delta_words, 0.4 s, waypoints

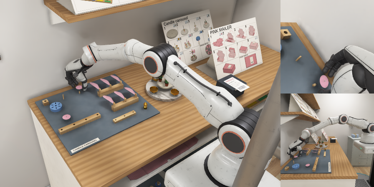R -295 863 1199, 7 99 15, -82 -3 57, 47, tips 21 32 177, 34 100 178, 9 100 178, -14 57 94, -30 55 85. Base. Camera 898, 2 60 80, 100 -4 0

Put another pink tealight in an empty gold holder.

R left 1 down 4 tipaway 0 open 1t500500500m500501500r500500500l500500500 B500500500
